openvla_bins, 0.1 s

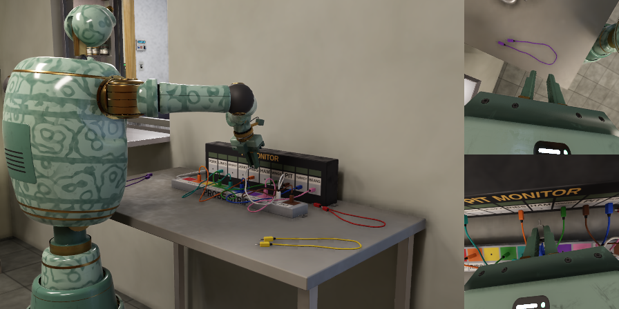R 80 36 1895, 28 82 50, 81 7 -58, 11. L -513 -142 2087, 25 97 2, -51 15 -85, 23. Base. Camera 1311, 0 -98 -18

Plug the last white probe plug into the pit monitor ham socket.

130 137 131 131 134 128 0 128 128 128 128 128 128 53 128 128 128
